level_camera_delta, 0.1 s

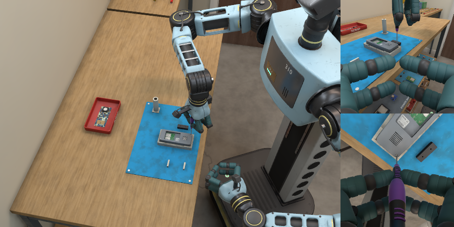R 91 1058 782, 2 100 2, -51 -1 86, 3, tips 18 -10 107, 19 9 107, -19 5 109, -19 -4 109. L 148 1059 616, -42 12 90, 91 0 42, 3, tips 19 10 109, 19 -10 109, -19 -10 109, -19 10 109. Base. Camera 1135, 0 79 62, 100 0 0

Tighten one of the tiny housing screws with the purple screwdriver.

R502501497500524500497t499510493i509485486m500482484r500518483 L500500500500500500499t500500499i500500500m500500500r500499500
